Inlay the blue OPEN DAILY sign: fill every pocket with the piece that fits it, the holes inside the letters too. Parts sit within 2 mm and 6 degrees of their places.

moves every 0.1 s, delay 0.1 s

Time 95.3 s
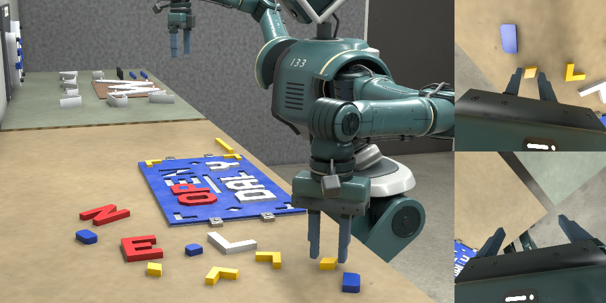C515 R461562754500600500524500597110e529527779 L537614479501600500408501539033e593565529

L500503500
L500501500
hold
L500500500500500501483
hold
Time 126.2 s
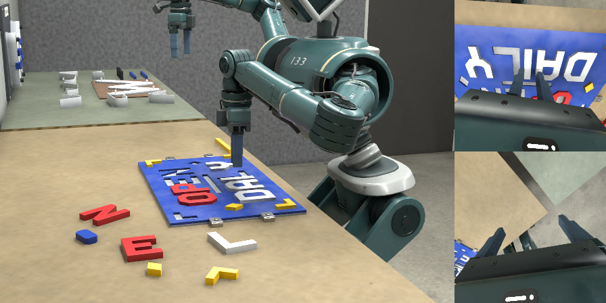C515 R461562754500600500524500597110e529526779 L502605589500600500505500400025e546570529

L496499550500523500500e452488524
L496500550501523500500e454488529
L496500550501523500500e456487533
L496500550500524500500
L496500550500524500500
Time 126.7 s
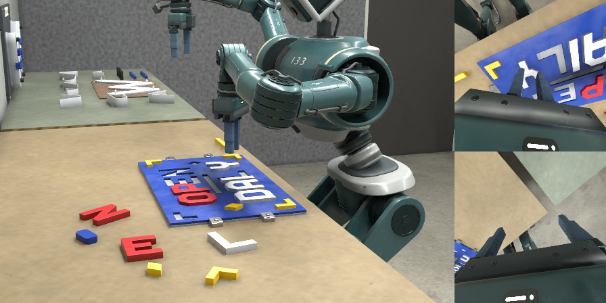C515 R461562754500600500524499597110e529526779 L500604617500600499460499408025e520562543

L497500550501523500500
L497500550501523500500
L496500550501523500500
L496501551501524500500
L496502550501523500500
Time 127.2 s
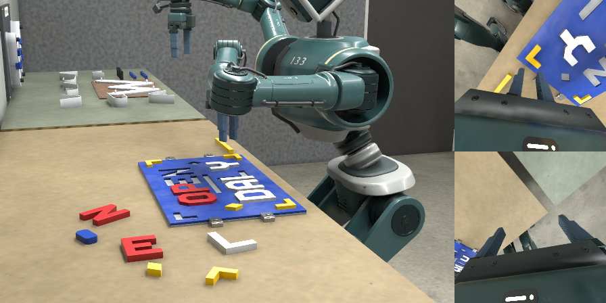C515 R461562754500600501524499597110e529526779 L497604645500600500424500435025e500561568

L497505547500522500500
L497507542500520500500
L497509534501516501500
L498510525501512501500
L499510515501507500500
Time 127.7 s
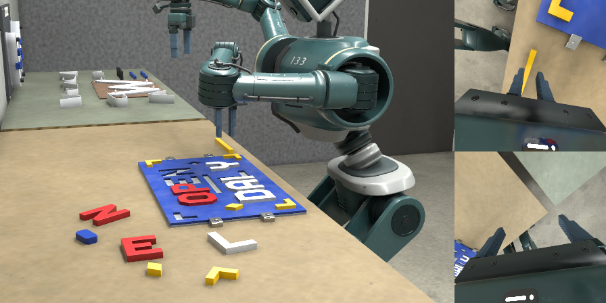C515 R461562754500600500524499597110e529526779 L496608667500600500405500467025e492562591

L500508508501503500500
L499504503500501500500
hold
hold
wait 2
L501504499
